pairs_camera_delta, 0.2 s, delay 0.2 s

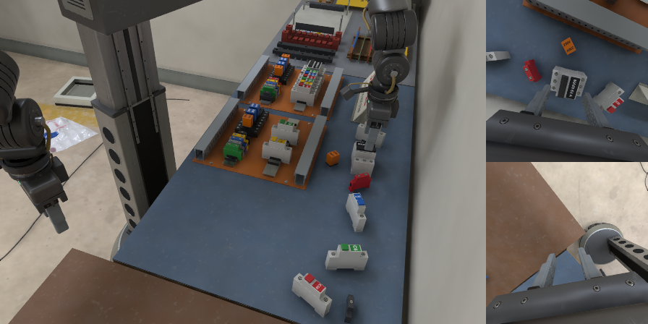R -341 101 699, -1 75 66, -68 -49 55, 42. L 329 -64 1002, -1 75 66, 24 -64 73, 61. Base. Camera 712, 1 -75 -66

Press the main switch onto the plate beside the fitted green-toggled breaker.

R: position x=+0 y=+0 z=+0 | L: position x=+0 y=+22 z=+22 | base forward=+0 left=+0 turn_left=+0.0
